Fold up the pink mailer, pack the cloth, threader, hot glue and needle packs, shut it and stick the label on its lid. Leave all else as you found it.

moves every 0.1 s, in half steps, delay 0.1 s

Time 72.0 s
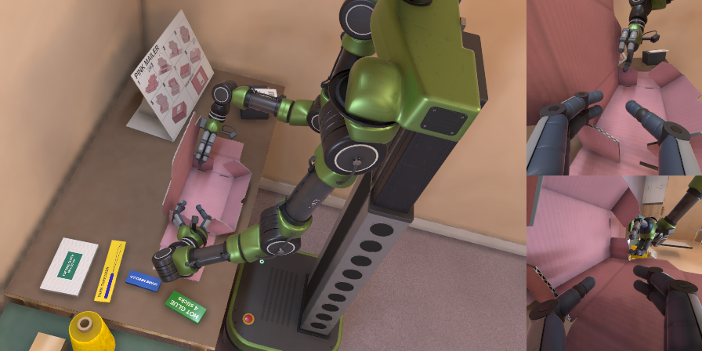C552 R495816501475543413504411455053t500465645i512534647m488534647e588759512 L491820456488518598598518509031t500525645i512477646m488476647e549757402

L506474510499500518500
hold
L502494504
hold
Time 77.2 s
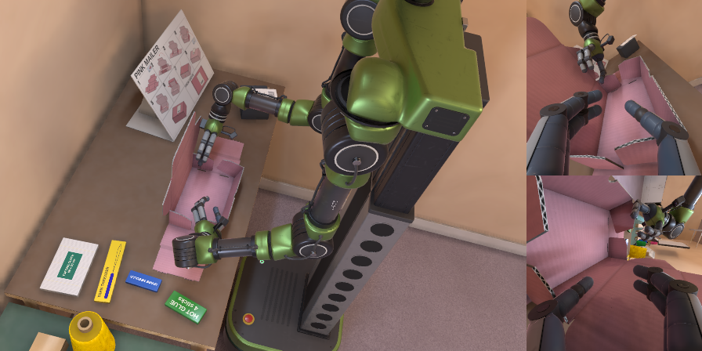C552 R495816501474541413505410456055t500462646i512534647m488534647e588759512 L506818456500521598576563486031t500523645i512475647m488476646e569759403

Rt500487499 L460520502507482472500t500504500
L474518501505488482500t500504500
hold
Rt500487500
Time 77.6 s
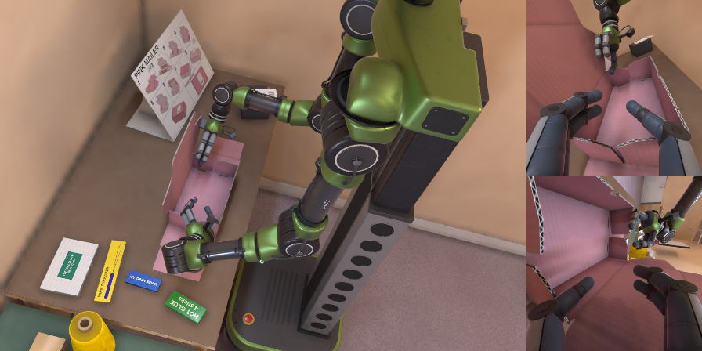C552 R495816501474542413505410456054t500463645i512534647m488534647e588759512 L497820456493520598589546497033t500526645i512475647m488476646e560758403

hold
hold
L498506500504496500500
L494504496506494496500
Rt500487500 L486506497506490490500t500502501
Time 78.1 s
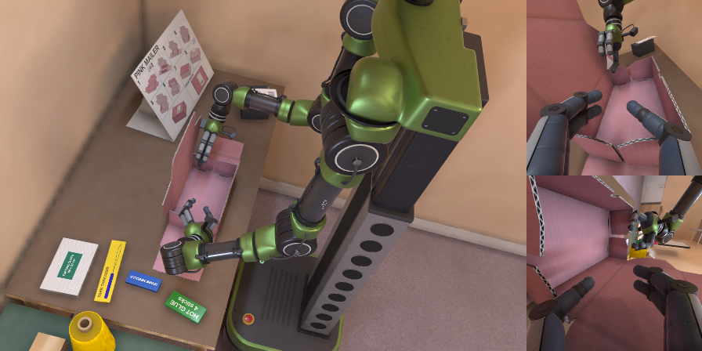C552 R495816501474542413505410456053t500464645i512534647m488534647e588759512 L497820455492520598590543498034t500526645i512475647m488476646e559758403

L480508499505488484500
L476512501505488476500
L476514501503488472500t500499500
R504518500492498498500 L482516503501492472500
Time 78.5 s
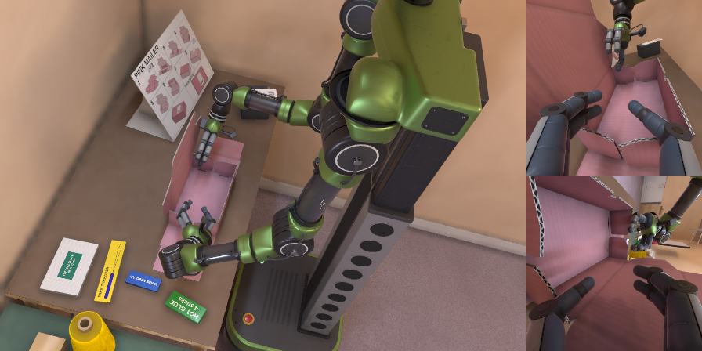C552 R495816501474542413505410456053t500464645i512534647m488534647e588759512 L494821455488519597594535504036t500528646i512475647m488476646e557758402

L490516502499496476500t500498500
L494518502499498484500t500498500
L498518502497500488500t500498500
L498518502t500498500
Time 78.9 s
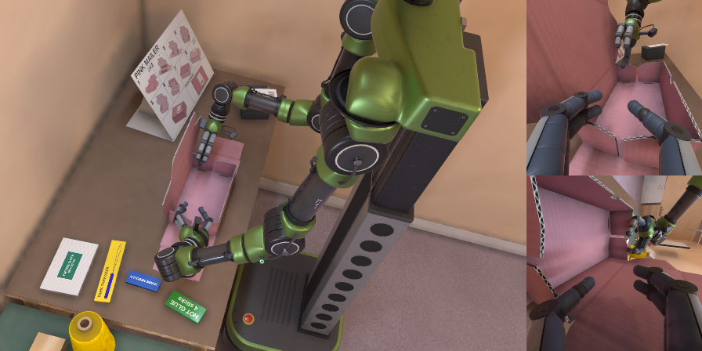C552 R495816501475542413505410456053t500465645i512534647m488534647e588759512 L492823455488521597597521508035t500527646i512475647m488476646e551757402

L502516502
L502514502
hold
Lt500502500
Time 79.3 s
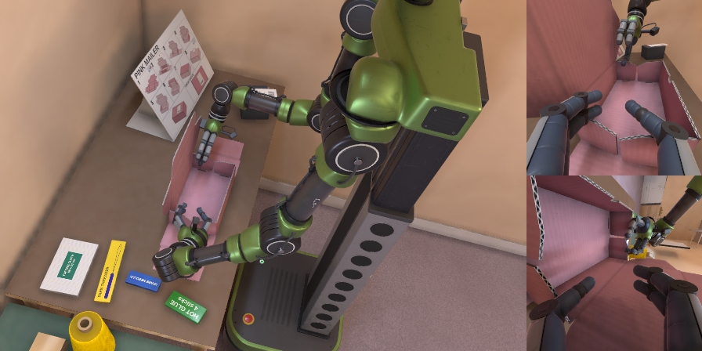C552 R495816501475542413505410456053t500465645i512534647m488534647e588759512 L492824455489522597598518507032t500524646i512475647m488476646e549757402

Lt500502499
hold
Lt500503500
hold
Lm500499501
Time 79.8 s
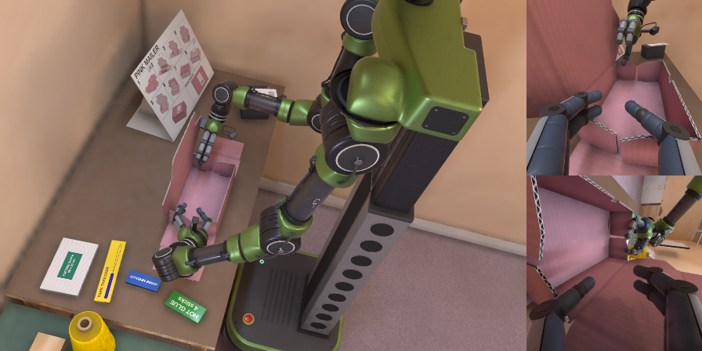C552 R495816501475542413505410456053t500465645i512534647m488534647e588759512 L491824455489523597598518507032t500524645i512475647m488476646e549757402

R502510498 L504514502t500504501
R502498498
R502480498 L504516502
R502462500492500498500t500489500
R505460514498502498500t500494500 Lt500503500m500498500
R512480531508502494500t500507500
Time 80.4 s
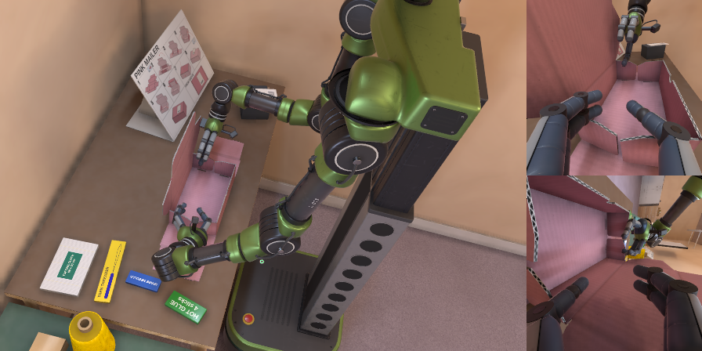C552 R495814501475541412505410457062t500455646i512534647m488534647e589759512 L491824455489523597598518507033t500526646i512475647m488476647e549757402

R523508557522502491500t500511500
R532528581531502486500t500510500
R539540598539502484500t500506500
R541544608543504482500
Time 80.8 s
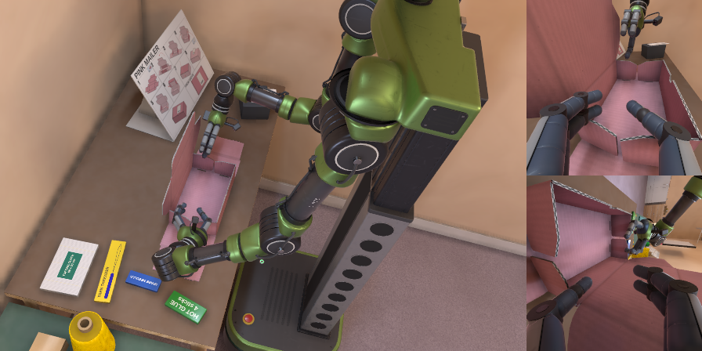C552 R498812508476548416500413450056t500462646i512534647m488534647e590759511 L491824455489523597598518507034t500526645i512475647m488476647e549757402

R544548612545504480500
R544548612545504480500
R543550610547504480500
R543550608547502480500
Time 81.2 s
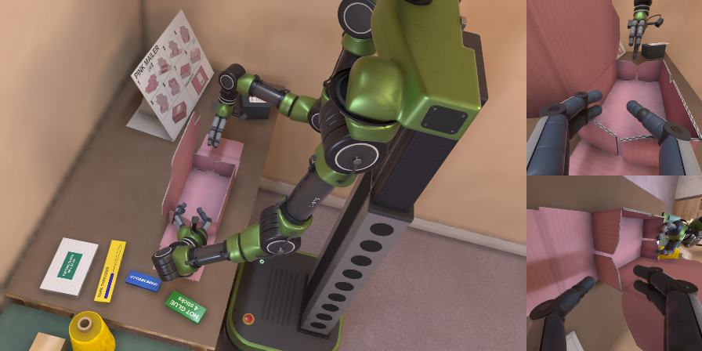C552 R505820526480568430491427432053t500464646i512534647m488534647e589759512 L491824455489523597598518507034t500526645i512475647m488476646e549757402

R539550598547502482500
R530550583543502482500
R521546561537502486500 Lt500502501m500498501
R512540535529500489500
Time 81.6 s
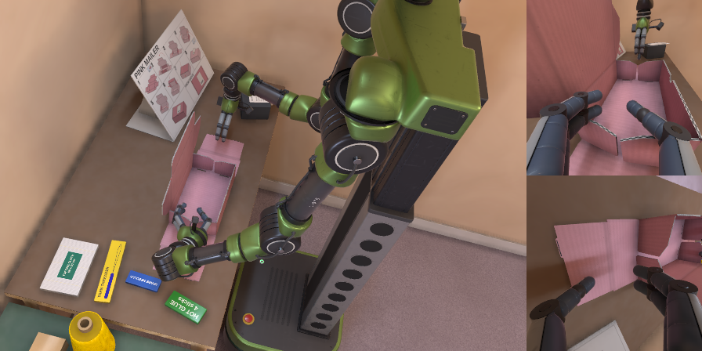C552 R512828542487585449483447417053t500464646i512534647m488534647e589759512 L491824455489523597598518507034t500526645i512475647m488476646e549757402

R507538518522500493500
R502542506 Lm500498500
R500544500
R498536494 Lt500501500
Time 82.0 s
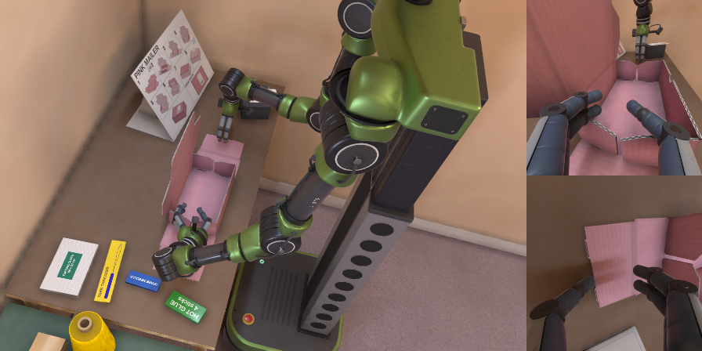C552 R514835547491591460481460411053t500464646i512534647m488534647e588759512 L491824455489523597598518507034t500526646i512475647m488475647e549757402

R497524488
R497514480
R497514472
R494512468498500498500t500498501 Lt500502500
